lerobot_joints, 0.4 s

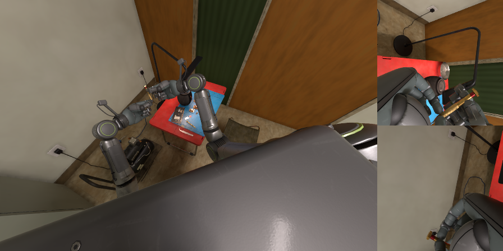R joints 24 -2 112 50 -85 88, 612 17 377, -6 100 1, 76 5 -64, 0, tips 21 45 128, 23 64 130, 8 54 75, -12 52 67, -26 49 61. L joints 11 -9 119 42 -77 85, 580 -4 337, 13 -99 8, -77 -5 63, 0, tips 21 -42 128, 22 -65 130, 8 -52 88, -12 -48 78, -25 -46 71. Torso joints 531. Camera 119 -23 804, 49 -18 -85, -33 -94 0
{"right_j1.pos": 23.9, "right_j2.pos": -2.0, "right_j3.pos": 112.3, "right_j4.pos": 49.7, "right_j5.pos": -84.6, "right_j6.pos": 87.8, "right_grip.pos": 0, "right_thumb_x.pos": 21.2, "right_thumb_y.pos": 45.2, "right_thumb_z.pos": 127.7, "right_index_x.pos": 23.0, "right_index_y.pos": 64.1, "right_index_z.pos": 129.5, "right_middle_x.pos": 7.6, "right_middle_y.pos": 53.7, "right_middle_z.pos": 74.6, "right_ring_x.pos": -12.0, "right_ring_y.pos": 51.5, "right_ring_z.pos": 66.5, "right_little_x.pos": -26.1, "right_little_y.pos": 49.3, "right_little_z.pos": 60.7, "left_j1.pos": 10.6, "left_j2.pos": -8.7, "left_j3.pos": 119.2, "left_j4.pos": 42.4, "left_j5.pos": -76.9, "left_j6.pos": 84.8, "left_grip.pos": 0, "left_thumb_x.pos": 20.6, "left_thumb_y.pos": -41.9, "left_thumb_z.pos": 127.9, "left_index_x.pos": 22.1, "left_index_y.pos": -65.5, "left_index_z.pos": 130.1, "left_middle_x.pos": 7.5, "left_middle_y.pos": -51.5, "left_middle_z.pos": 88.2, "left_ring_x.pos": -11.6, "left_ring_y.pos": -48.0, "left_ring_z.pos": 78.5, "left_little_x.pos": -25.0, "left_little_y.pos": -46.5, "left_little_z.pos": 70.7, "t1.pos": 530.7}

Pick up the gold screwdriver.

{"right_j1.pos": 23.9, "right_j2.pos": -2.0, "right_j3.pos": 112.3, "right_j4.pos": 49.7, "right_j5.pos": -84.6, "right_j6.pos": 87.8, "right_grip.pos": 0, "right_thumb_x.pos": 21.9, "right_thumb_y.pos": 50.5, "right_thumb_z.pos": 125.5, "right_index_x.pos": 23.2, "right_index_y.pos": 57.2, "right_index_z.pos": 124.8, "right_middle_x.pos": 7.6, "right_middle_y.pos": 52.9, "right_middle_z.pos": 75.3, "right_ring_x.pos": -12.4, "right_ring_y.pos": 51.2, "right_ring_z.pos": 67.0, "right_little_x.pos": -25.6, "right_little_y.pos": 49.3, "right_little_z.pos": 60.7, "left_j1.pos": 10.6, "left_j2.pos": -8.7, "left_j3.pos": 119.2, "left_j4.pos": 42.4, "left_j5.pos": -76.9, "left_j6.pos": 84.8, "left_grip.pos": 0, "left_thumb_x.pos": 21.1, "left_thumb_y.pos": -46.3, "left_thumb_z.pos": 126.5, "left_index_x.pos": 23.0, "left_index_y.pos": -60.5, "left_index_z.pos": 127.9, "left_middle_x.pos": 7.5, "left_middle_y.pos": -51.5, "left_middle_z.pos": 86.7, "left_ring_x.pos": -11.6, "left_ring_y.pos": -48.0, "left_ring_z.pos": 77.0, "left_little_x.pos": -24.7, "left_little_y.pos": -46.5, "left_little_z.pos": 69.3, "t1.pos": 530.7}
